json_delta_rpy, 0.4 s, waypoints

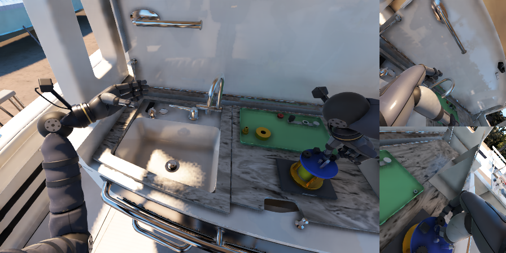R 467 -374 120, 1 0 -100, 14 -99 0, 9, tips 15 30 124, 15 62 125, 7 45 63, -10 43 56, -22 42 51. L 520 204 256, 14 -99 7, -99 -13 8, 96, tips 15 12 123, 21 -106 124, 4 -106 125, -13 -107 122, -28 -104 102. Base. Camera 131 10 541, 69 8 -72, 12 -99 0

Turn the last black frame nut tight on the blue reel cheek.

{"right": {"position": {"x": -0.7, "y": 0.0, "z": 0.0}, "rotation": {"roll": 0.0, "pitch": 0.4, "yaw": 13.1}, "grip": 0.15, "thumb": {"thumb_x": 0.0, "thumb_y": -3.6, "thumb_z": 0.0}, "index": {"index_x": 0.0, "index_y": 4.6, "index_z": 0.2}, "middle": {"middle_x": -0.1, "middle_y": -0.2, "middle_z": 0.3}, "ring": {"ring_x": 0.2, "ring_y": -1.4, "ring_z": 0.0}, "little": {"little_x": 0.4, "little_y": 0.0, "little_z": -0.1}}, "left": {"position": {"x": -0.9, "y": -0.4, "z": 0.5}, "rotation": {"roll": 0.0, "pitch": -0.1, "yaw": 0.5}}}
